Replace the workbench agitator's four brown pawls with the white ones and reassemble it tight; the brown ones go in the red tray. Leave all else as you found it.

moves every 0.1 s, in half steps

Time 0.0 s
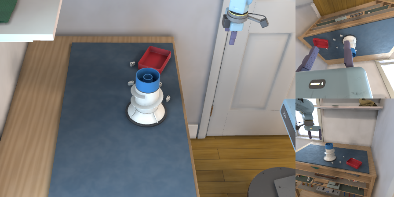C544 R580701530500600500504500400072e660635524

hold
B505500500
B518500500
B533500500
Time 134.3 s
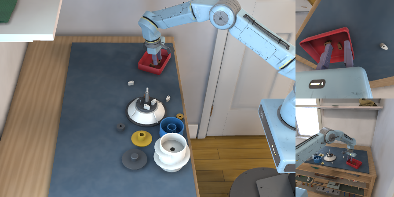C544 R520775589517598493458501409032e579691563

R526498387497504497500
R526500387497506497500
R526506389
R525512392499504496500
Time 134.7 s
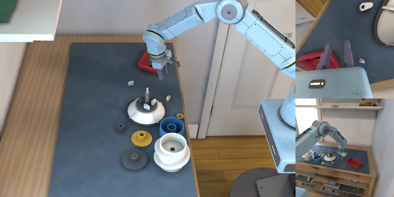C544 R526776564519598491455500411032e580679552

R523520401499504496500
R520528412497504497500
R512524439
R506514467
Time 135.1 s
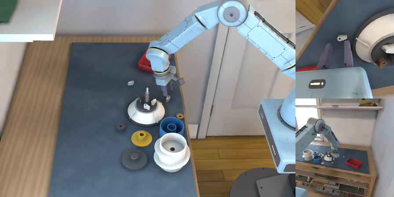C544 R530781546521597489452500412032e579677544

R503504489
hold
hold
R500500500
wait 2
R498504501500502500500
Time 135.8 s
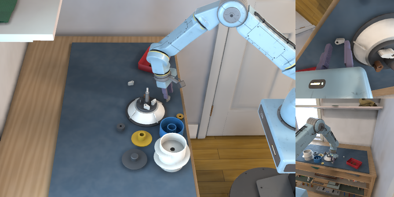C544 R530781544521597489452500412032e579677543

R496510501
R498512501
R500512500
R501516502
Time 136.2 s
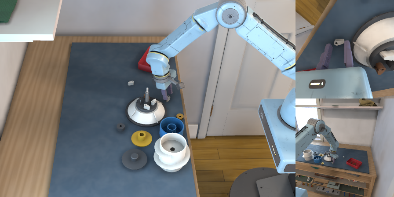C544 R530784544521597488452500412032e578678543

R501518502
R501516504
R503510503
R502506501
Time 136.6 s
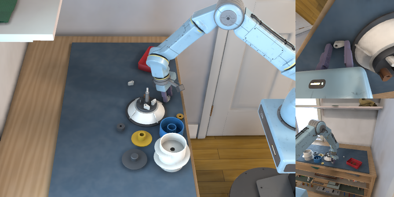C544 R530787545521597488452500412032e577680544

hold
hold
R500500500500500500467
hold
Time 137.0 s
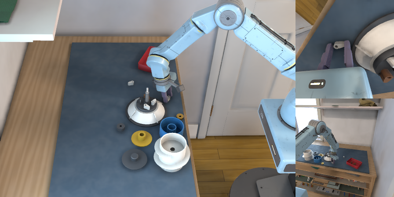C544 R530787545521597488452500412026e577680544

hold
hold
hold
hold
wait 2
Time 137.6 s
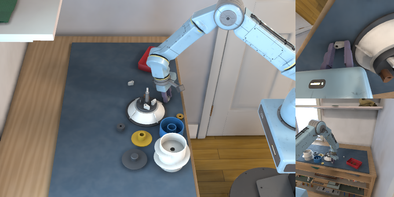C544 R530787545521597488452500412024e577680544

R500494500
R500484500
R500460500
R500438500
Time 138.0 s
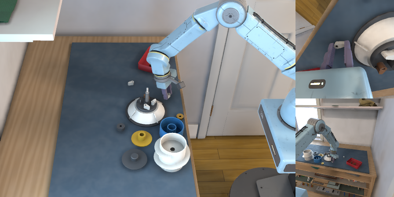C544 R530781545521597488452500413024e578677544

R498416501
R493402498
R480400487499502498500
R463408477499504498500
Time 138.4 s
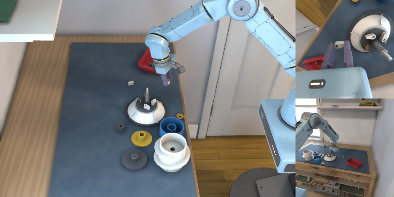C544 R528761543521597488451500413024e585668540

R443426466500506500500
R428444455500508500500
R418470448500508500500
R413490445500508500500
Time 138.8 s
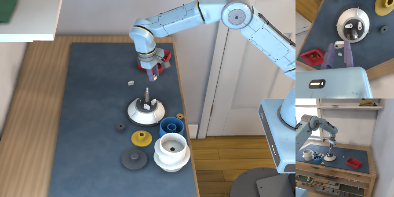C544 R512750533520597487446500416024e580672534

R423504452500508500500
R440514460500508500500
R463536477
R483560490
